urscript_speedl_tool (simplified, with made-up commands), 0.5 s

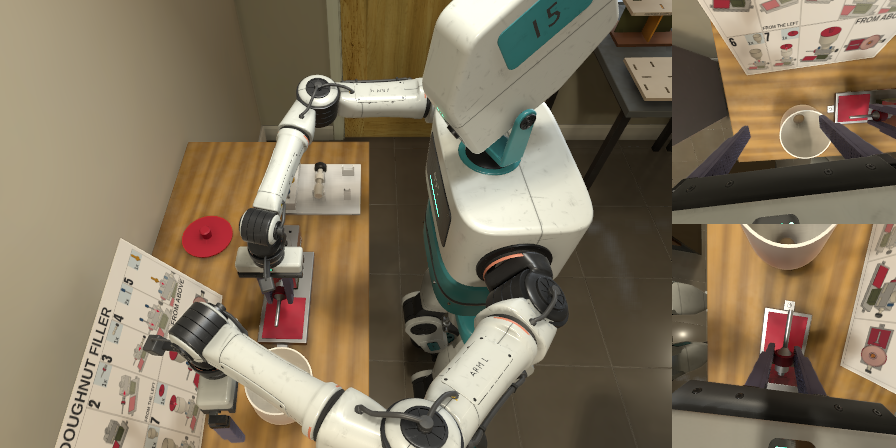R -164 943 508, 0 100 -1, -100 0 3, 34. L -200 827 258, 0 100 0, -3 0 100, 128. Base. Camera 1864, -3 80 60, 100 4 0

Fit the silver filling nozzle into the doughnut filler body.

right: speedl(in_tool([-0.013, -0.001, 0.001, -0.01, -0.01, 0.00]), a=5)
right: rq_move(255)
left: speedl(in_tool([0.000, 0.000, 0.000, 0.00, 0.00, 0.00]), a=5)
left: rq_move(0)
set_base([0.000, 0.000, 0.000])
